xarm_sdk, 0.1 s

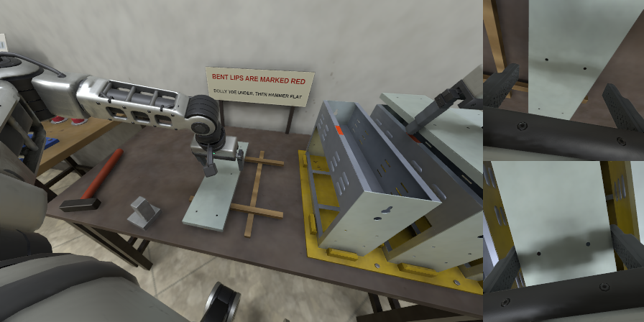R 542 -237 249, 33 6 -94, 20 -98 1, 108. L 429 233 79, 34 6 -94, -21 98 -1, 110. Base. Camera 117 33 421, 68 29 -67, 40 -92 0
right.set_servo_cartesian([541.9, -236.8, 248.8, 179.7, -19.8, 11.7])
right.set_gripper_position(835)
left.set_servo_cartesian([429.1, 233.2, 78.7, -179.4, 20.0, -167.8])
left.set_gripper_position(849)
base.move(0.0, 0.0, 0.0)

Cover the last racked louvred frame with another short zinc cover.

right.set_servo_cartesian([541.7, -236.5, 243.5, 179.7, -19.8, 11.6])
right.set_gripper_position(756)
left.set_servo_cartesian([431.1, 236.2, 62.1, -175.6, 19.8, -166.7])
left.set_gripper_position(850)
